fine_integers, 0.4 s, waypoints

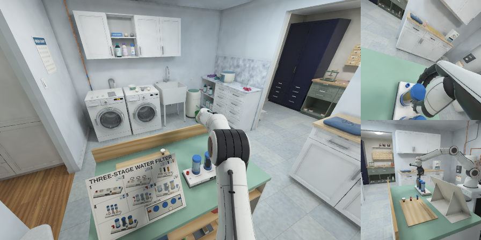R 684 -272 1020, 1 1 -100, -25 -97 -1, 49, tips 21 31 177, 33 102 178, 8 100 178, -14 61 79, -31 59 72. Base. Camera 31 138 1644, 86 -18 -48, -20 -98 0
68367,-27214,102024,-31026,3928,-56,4908,2098,3089,17676,3320,10214,17771,837,10040,17778,-1434,6077,7917,-3101,5912,7190,0,0,0

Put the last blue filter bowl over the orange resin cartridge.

68564,-26945,101608,-29406,10611,186,3403,2443,4754,17367,3223,9416,17643,850,9401,17637,-1485,6064,7923,-3037,5906,7200,5,2,2
